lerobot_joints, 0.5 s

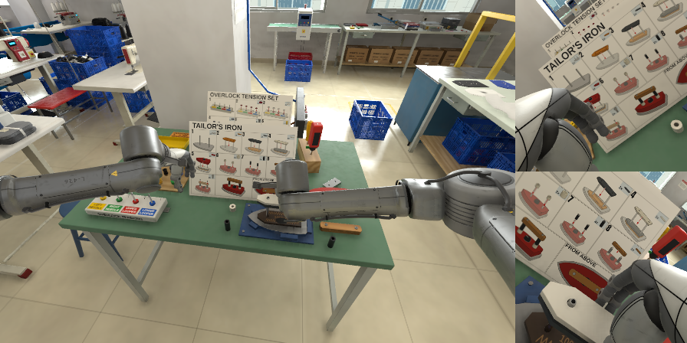R joints 72 32 -89 103 35 -75 98, 662 6 123, 0 0 -100, 100 1 0, 44, tips 14 21 134, 25 81 135, 7 81 135, -11 46 60. L joints 46 71 -56 122 42 -67 68, 632 313 201, 0 0 -100, -100 0 0, 52, tips 13 -17 134, 26 -85 135, 7 -85 135, -11 -43 71. Torso joints 820. Base. Head 8 40. Camera 141 14 688, 75 10 -65, 14 -99 0
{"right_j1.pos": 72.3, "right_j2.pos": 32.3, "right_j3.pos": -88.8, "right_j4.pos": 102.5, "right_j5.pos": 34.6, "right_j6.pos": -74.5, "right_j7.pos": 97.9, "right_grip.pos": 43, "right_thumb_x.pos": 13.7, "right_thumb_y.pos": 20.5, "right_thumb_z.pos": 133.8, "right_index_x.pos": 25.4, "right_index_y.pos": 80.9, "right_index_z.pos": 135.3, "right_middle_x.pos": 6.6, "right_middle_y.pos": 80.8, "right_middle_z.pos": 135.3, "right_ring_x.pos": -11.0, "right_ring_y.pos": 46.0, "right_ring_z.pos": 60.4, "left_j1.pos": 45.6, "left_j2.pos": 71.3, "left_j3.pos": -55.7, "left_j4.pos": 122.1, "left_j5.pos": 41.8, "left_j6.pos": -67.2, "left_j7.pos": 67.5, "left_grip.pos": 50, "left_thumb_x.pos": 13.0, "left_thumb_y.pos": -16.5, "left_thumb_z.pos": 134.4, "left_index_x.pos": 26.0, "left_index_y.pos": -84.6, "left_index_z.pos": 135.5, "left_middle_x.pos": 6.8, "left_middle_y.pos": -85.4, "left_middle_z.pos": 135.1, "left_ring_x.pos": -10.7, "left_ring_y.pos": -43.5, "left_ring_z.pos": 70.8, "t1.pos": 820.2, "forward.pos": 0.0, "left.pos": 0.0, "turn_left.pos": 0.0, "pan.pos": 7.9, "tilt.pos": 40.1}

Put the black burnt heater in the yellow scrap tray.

{"right_j1.pos": 75.1, "right_j2.pos": 39.6, "right_j3.pos": -86.0, "right_j4.pos": 110.2, "right_j5.pos": 39.1, "right_j6.pos": -76.5, "right_j7.pos": 95.8, "right_grip.pos": 28, "right_thumb_x.pos": 15.7, "right_thumb_y.pos": 51.6, "right_thumb_z.pos": 125.5, "right_index_x.pos": 23.9, "right_index_y.pos": 65.3, "right_index_z.pos": 132.1, "right_middle_x.pos": 5.8, "right_middle_y.pos": 65.5, "right_middle_z.pos": 130.8, "right_ring_x.pos": -11.0, "right_ring_y.pos": 46.4, "right_ring_z.pos": 59.8, "left_j1.pos": 51.6, "left_j2.pos": 56.9, "left_j3.pos": -60.4, "left_j4.pos": 121.0, "left_j5.pos": 36.0, "left_j6.pos": -78.8, "left_j7.pos": 74.6, "left_grip.pos": 50, "left_thumb_x.pos": 13.2, "left_thumb_y.pos": -16.7, "left_thumb_z.pos": 134.2, "left_index_x.pos": 26.1, "left_index_y.pos": -84.6, "left_index_z.pos": 135.5, "left_middle_x.pos": 6.8, "left_middle_y.pos": -85.1, "left_middle_z.pos": 135.0, "left_ring_x.pos": -10.7, "left_ring_y.pos": -43.5, "left_ring_z.pos": 70.5, "t1.pos": 820.3, "forward.pos": -0.1, "left.pos": 0.0, "turn_left.pos": 0.0, "pan.pos": 7.9, "tilt.pos": 40.1}
